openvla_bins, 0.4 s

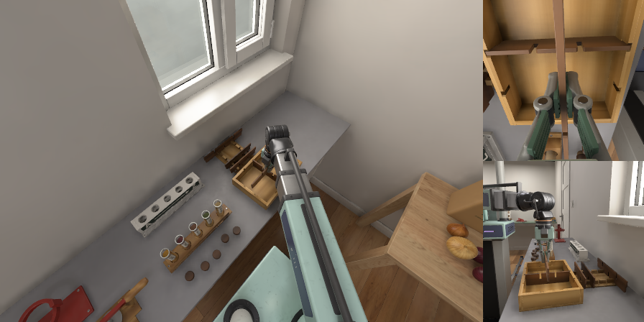R 121 33 869, -1 54 84, 76 55 -35, 5. Base. Head 44 57. Camera 856, 0 -55 -84

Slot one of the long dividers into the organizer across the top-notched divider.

135 138 134 127 128 126 0 128 128 128 128 128
